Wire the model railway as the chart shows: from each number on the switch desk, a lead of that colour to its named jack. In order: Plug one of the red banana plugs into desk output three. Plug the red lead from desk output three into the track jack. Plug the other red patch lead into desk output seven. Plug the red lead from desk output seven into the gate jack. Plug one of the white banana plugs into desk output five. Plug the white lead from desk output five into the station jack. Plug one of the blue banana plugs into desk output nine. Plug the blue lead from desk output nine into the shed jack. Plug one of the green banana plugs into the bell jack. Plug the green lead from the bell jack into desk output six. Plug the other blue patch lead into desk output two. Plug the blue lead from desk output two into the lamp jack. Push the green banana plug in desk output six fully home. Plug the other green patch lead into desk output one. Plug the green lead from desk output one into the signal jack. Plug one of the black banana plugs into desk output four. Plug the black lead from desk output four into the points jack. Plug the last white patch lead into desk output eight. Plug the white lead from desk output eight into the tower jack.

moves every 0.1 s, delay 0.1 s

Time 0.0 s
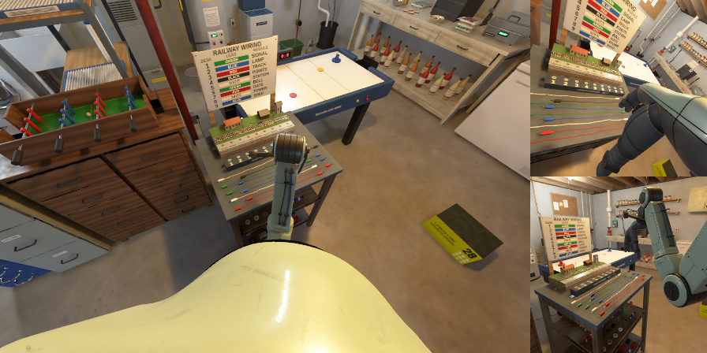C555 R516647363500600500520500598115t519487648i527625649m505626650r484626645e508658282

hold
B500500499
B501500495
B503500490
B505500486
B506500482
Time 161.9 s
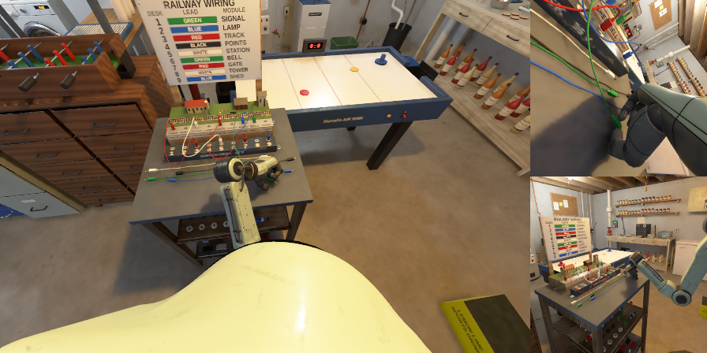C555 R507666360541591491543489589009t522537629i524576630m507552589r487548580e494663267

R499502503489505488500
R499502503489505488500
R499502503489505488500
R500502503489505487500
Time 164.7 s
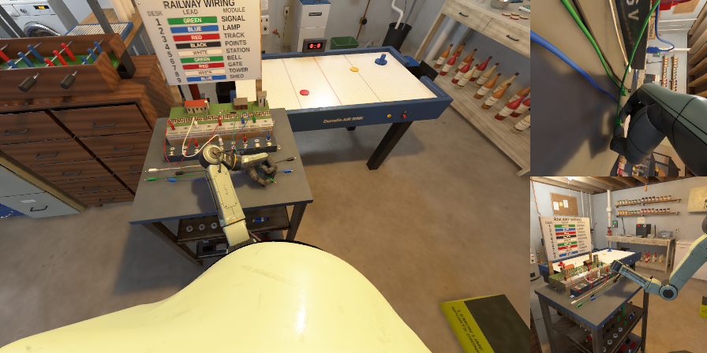C555 R507666361566560456555500583000t522543628i524569631m508552579r487549571e485656284

R501496499501493511500
R501492499502492514500
R501489500503492515500m500501499r500502498
R497486503504492515500
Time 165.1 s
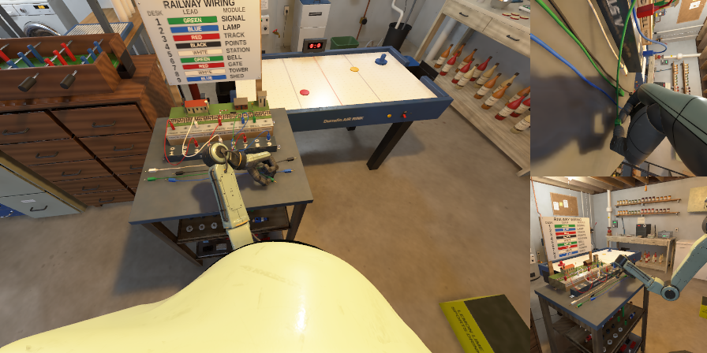C555 R507665360561570463547506588000t522543628i524569631m508553577r487550569e488658282

R493484506505492514500
R488483511506491514500
R485483514507491514500
R483484515507491514500
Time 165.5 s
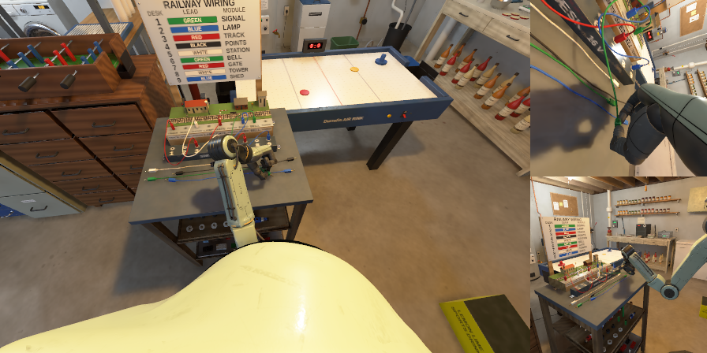C555 R503658365546586478531508595000t522543628i524569631m508554576r487552567e490657283

R482485516506490514500
R482485516506490514500
R482486517505490514500
R482487517504489513500
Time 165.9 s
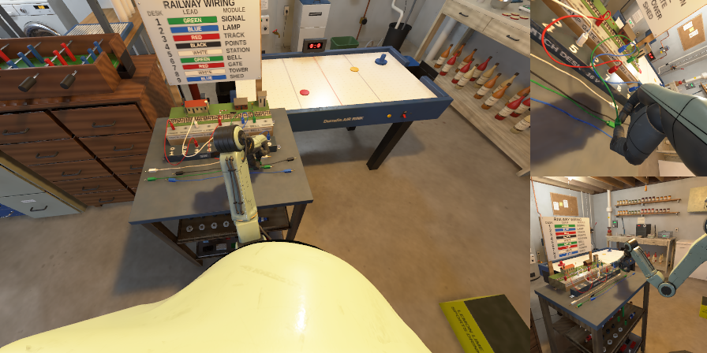C555 R494652373529595492515503599000t522543628i524569631m508554576r487552567e491656287

R482487517504489513500
R482487517502489513500
R481487517501489513500
R481486518500490512500
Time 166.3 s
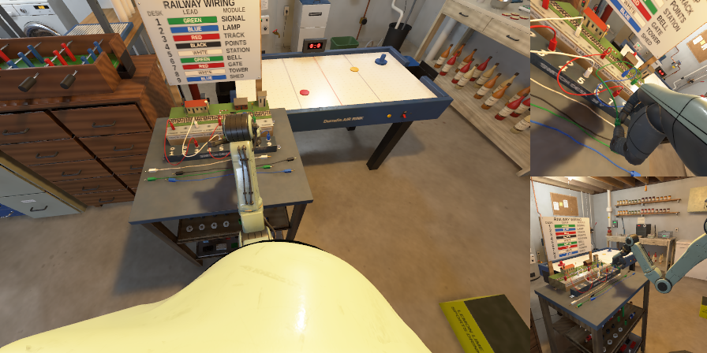C555 R485646381511599500497501600000t522543628i524569631m508554576r487552567e493652293

R481486518498489512500
R482487518497489513500
R482488518496490513500
R481488518495490512500
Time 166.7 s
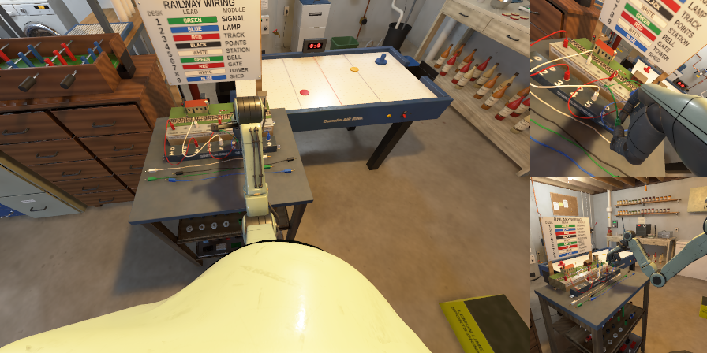C555 R475640389493600496481502598000t522543628i524569631m508554576r487552567e495646303

R480490519494490513500
R481494520494491513500
R482499521494491513500
R485508520494491513500
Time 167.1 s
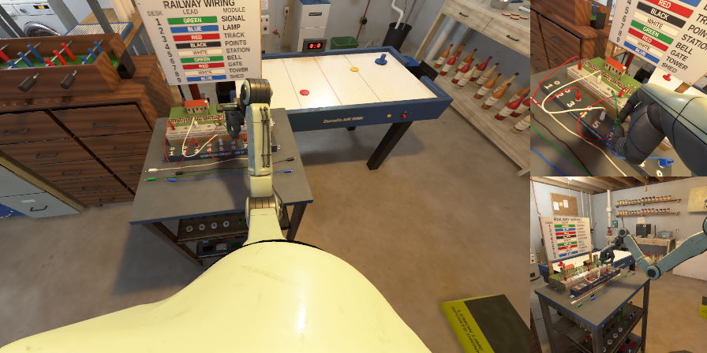C555 R466636397477596485465506593000t522543628i524569631m508554576r487552567e498638313

R490518518495492514500
R495525514496492514500
R499527511496492514500
R502524509497493514500
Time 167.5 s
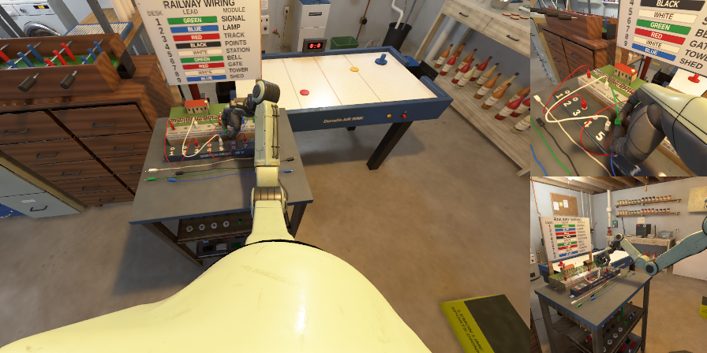C555 R461643403461588473451505587000t522543628i524569631m508554576r487552567e502633318

R507520507498493514500
R518513505499496509500
R528506504
R514501501
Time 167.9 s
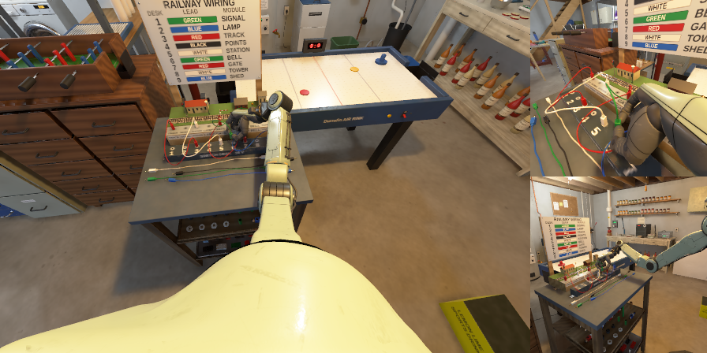C555 R466650406450580467443499582000t522543628i524569631m508554576r487552567e508631320

R492500498t503517491i504482490m500500499
R487500498500500500500t502514493i503485492
Rt502510495i502489494
Ri502489494
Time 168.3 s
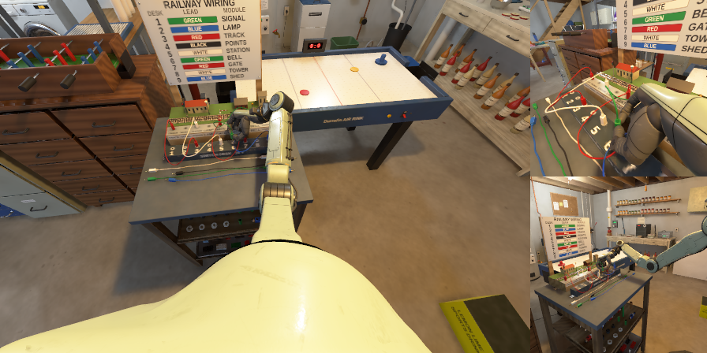C555 R465650406450580467443499582000t521543628i524569631m508554575r487552567e508631320

hold
R500500500
hold
hold
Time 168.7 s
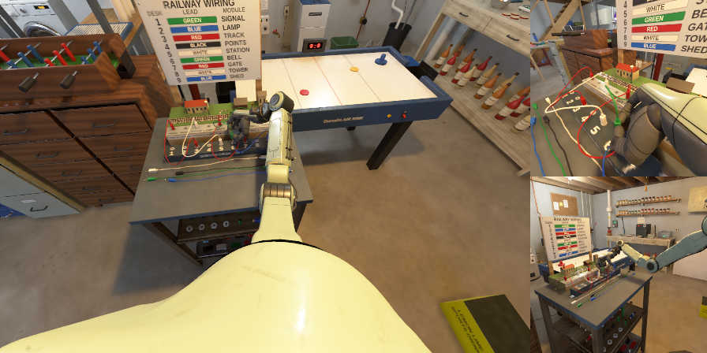C555 R465650406450580467443498582000t522543629i524569631m508554575r487552567e508631320

R499500500
hold
R500500500
hold
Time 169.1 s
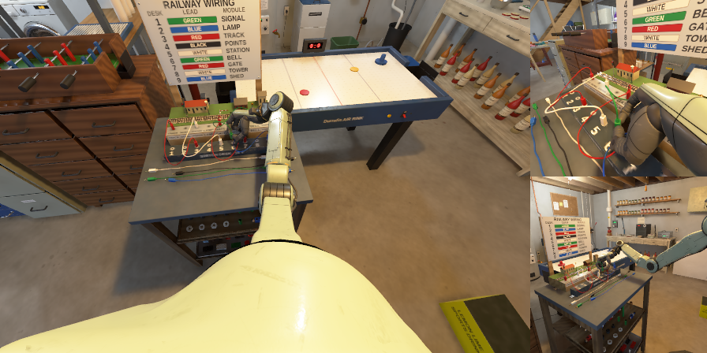C555 R465650406450580467443498582000t522543629i524569631m508554575r487552567e508631320

hold
R501502499501500499500
R501505499
R500506499
R500505499
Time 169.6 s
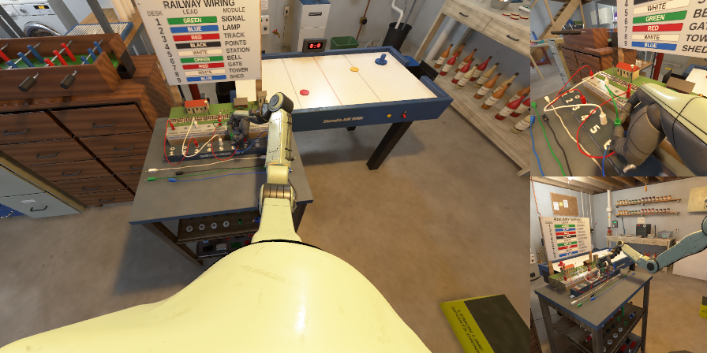C555 R465651406450581468443498582000t522543629i524569631m508554575r487552567e508632319

R500506500
R500506500
R500504500
Rt502511495i503488494m500500501
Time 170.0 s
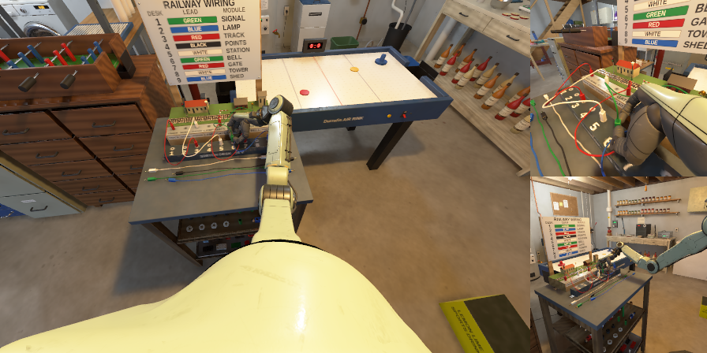C555 R465653405450580468443498582000t522543628i524569631m508554575r487552567e508632319

Rt502513494i503486493
Rt502515492i503484491
Rt502518490i502482489
R499503499t503520489i504480487
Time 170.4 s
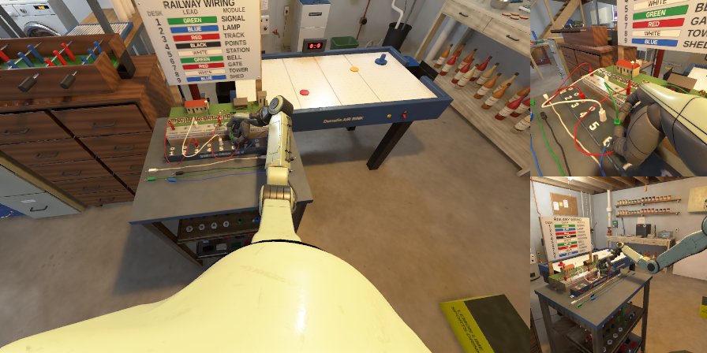C555 R465653406450581468443498582000t522543628i525569631m508554576r487552567e508632319

R499506499t503521488
R499509499
R499511499i505479487
R500511499
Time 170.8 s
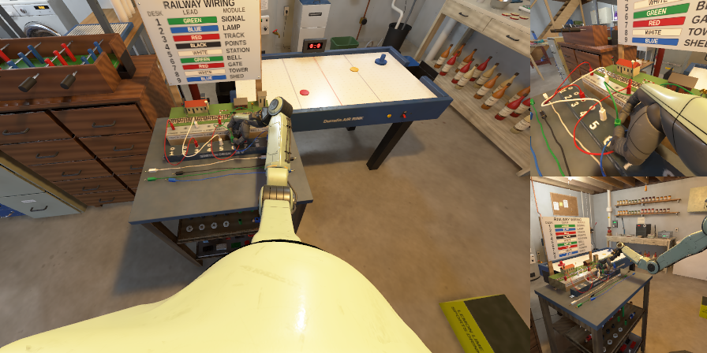C555 R465655405450581468443498582000t522543628i524569631m508554576r487552567e508633318

R500513499
R498514499
R497513499
hold
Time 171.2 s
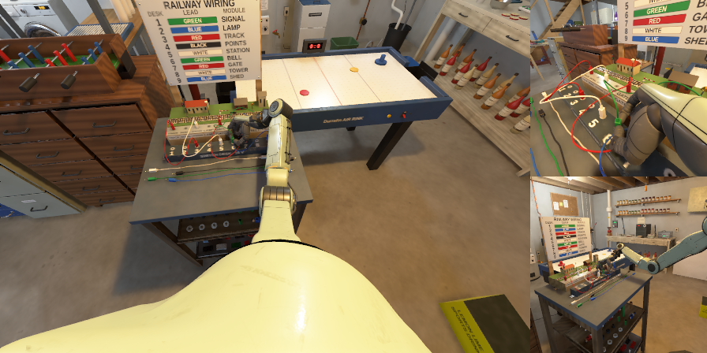C555 R465656406450581468443497582000t522543628i524569631m508554576r487552567e508633318

hold
hold
hold
hold
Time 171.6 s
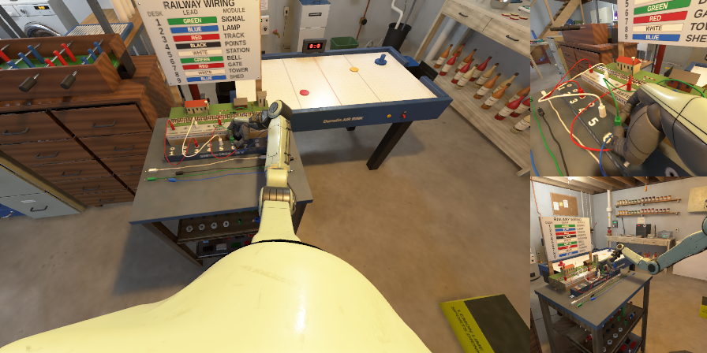C555 R465658406450581468443498582000t522543628i524569631m508554576r487552567e507633318

R499503500
R501500500
R501498500
R501496500
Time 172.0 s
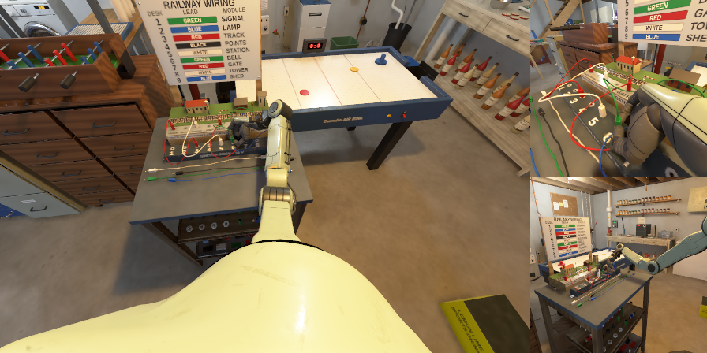C555 R465657405451581468443498582000t522543628i524568632m508554576r487552567e508633318

Rt503520489i504480487m500500499
Rt503517491i504483489
Rt503519490i504481488
Rt504521488i505479486
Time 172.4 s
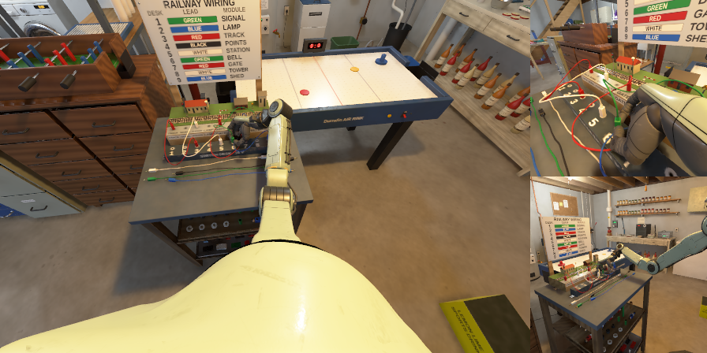C555 R465657405450580467443498582000t521543629i524569632m508554575r487552567e508633317

Rt504522487i505478485
R500497500
hold
hold
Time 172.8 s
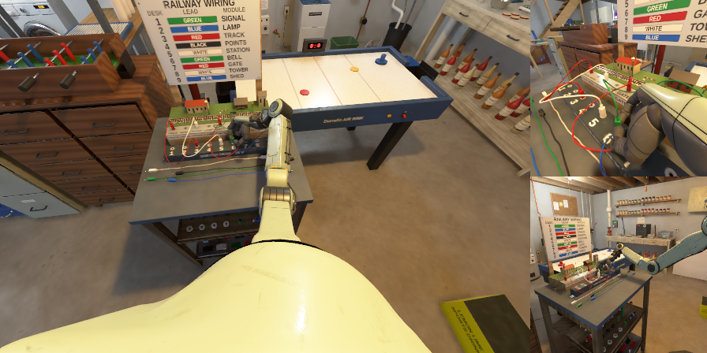C555 R465657405450580467443498582000t521543629i524569632m508554575r487552567e508633317

hold
R501503500
R501507500
R501507500
Rt504522488i505479486m500500501
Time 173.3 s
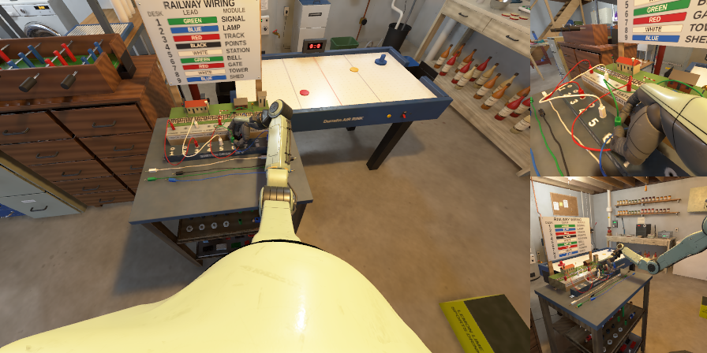C555 R465657406450580468443498582000t522543629i524569632m508554575r487552567e508633318

Rt503515492i503485490m500499504r500498503
Rt501503498i501498496m500498509r500498506
R500506500t500493501i499507499m500500509r500497510
Rt500492501i499509499m500500507r500500509
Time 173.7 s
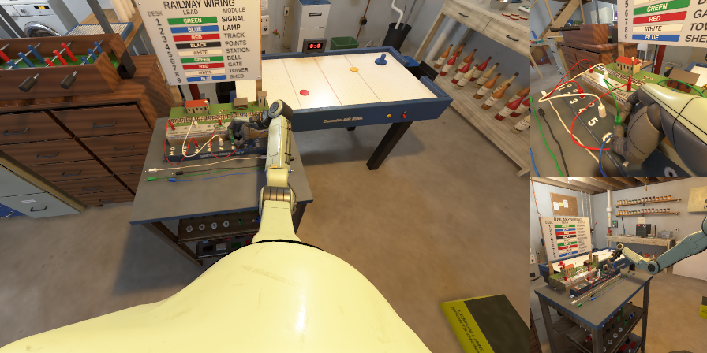C555 R465657406450581468443498582000t523543628i525569630m508552582r487550572e508633318

Rt500491501i498509500m500500506r500500507
Rt500494500i499504500r500500505
Ri499500500r500500506
R500502502499500500500
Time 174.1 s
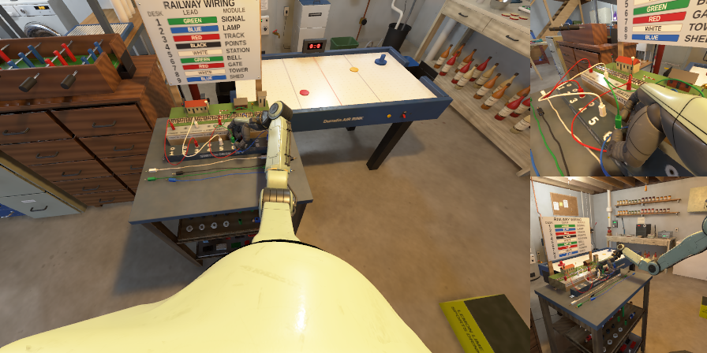C555 R465658405450581469444497583012t523534628i523579630m508552589r487547579e508634317

R504494505500503498500t499499500i500499500
R508483507501507497500r499502503
R505469503502509497500t500501500
R497459495502509496500t500502500
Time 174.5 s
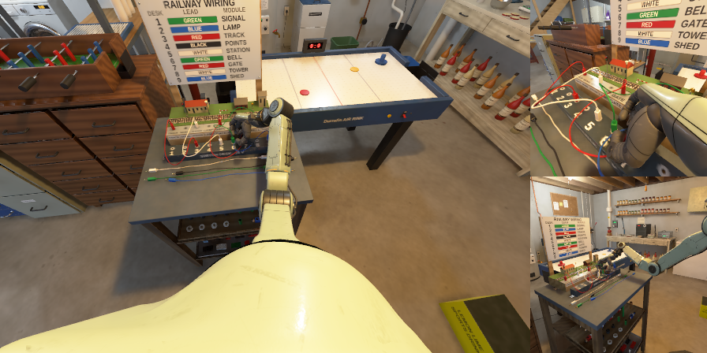C555 R467652407450583475452497587013t522533628i523578630m508552589r486549583e508635316

R486459485502509496500t500502500r500500497
R477466478502510496500
R470475473502510496500r501499497
R466481470502509497500
